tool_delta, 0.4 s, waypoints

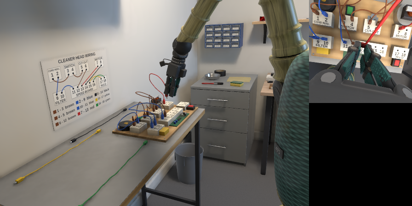R 57 337 1197, -26 96 13, 56 4 83, 11. Camera 499, -2 31 95, 100 6 0

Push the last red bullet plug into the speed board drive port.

R479507560503500487489
